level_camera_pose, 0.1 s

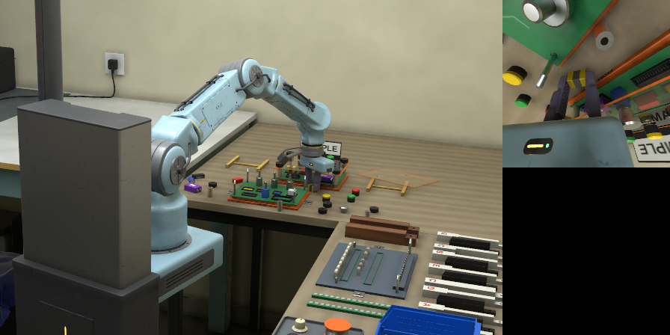R 197 755 2298, 0 100 0, -62 0 79, 25. Base. Camera 775, 1 30 96, 100 -4 0
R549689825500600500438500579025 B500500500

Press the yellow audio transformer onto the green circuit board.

R549685825500600500438500579000
